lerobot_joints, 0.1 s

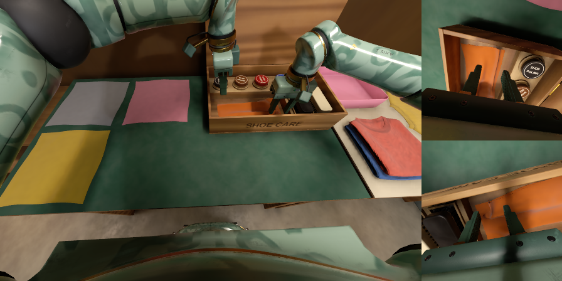R joints 96 51 -83 102 -132 111 14, 540 -263 817, -1 0 -100, 0 100 0, 44. L joints 118 -3 -104 60 -98 95 -60, 587 -61 888, -2 -10 -99, 100 -2 -1, 39. Torso joints 184. Base. Head -3 60. Camera 206 -3 1198, 50 -2 -87, -5 -100 0
{"right_j1.pos": 96.0, "right_j2.pos": 50.9, "right_j3.pos": -82.8, "right_j4.pos": 101.8, "right_j5.pos": -132.0, "right_j6.pos": 111.1, "right_j7.pos": 14.2, "right_grip.pos": 40, "left_j1.pos": 117.9, "left_j2.pos": -3.0, "left_j3.pos": -103.6, "left_j4.pos": 59.8, "left_j5.pos": -97.5, "left_j6.pos": 95.0, "left_j7.pos": -59.9, "left_grip.pos": 35, "t1.pos": 183.8, "forward.pos": 0.0, "left.pos": 0.0, "turn_left.pos": 0.0, "pan.pos": -2.7, "tilt.pos": 60.1}

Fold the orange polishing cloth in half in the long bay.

{"right_j1.pos": 100.5, "right_j2.pos": 50.5, "right_j3.pos": -83.3, "right_j4.pos": 101.1, "right_j5.pos": -130.4, "right_j6.pos": 114.6, "right_j7.pos": 8.8, "right_grip.pos": 40, "left_j1.pos": 117.8, "left_j2.pos": -3.0, "left_j3.pos": -103.6, "left_j4.pos": 59.7, "left_j5.pos": -97.5, "left_j6.pos": 95.0, "left_j7.pos": -59.9, "left_grip.pos": 35, "t1.pos": 183.8, "forward.pos": 0.0, "left.pos": 0.2, "turn_left.pos": 0.0, "pan.pos": -2.7, "tilt.pos": 60.0}
